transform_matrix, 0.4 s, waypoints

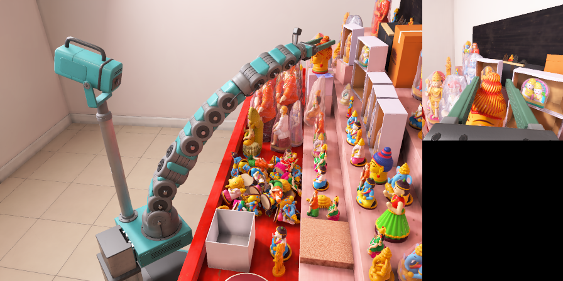R 835 -147 424, 100 0 8, 0 -100 -1, 52. Camera -332 -1190 851, 43 76 -50, 85 -53 -7
matrix: -0.077 -0.002 0.997 0.835 -0.005 -1.000 -0.002 -0.147 0.997 -0.005 0.077 0.424; gripper: 0.052

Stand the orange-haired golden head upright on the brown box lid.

matrix: -0.078 -0.008 0.997 0.834 -0.001 -1.000 -0.008 -0.147 0.997 -0.002 0.078 0.424; gripper: 0.000
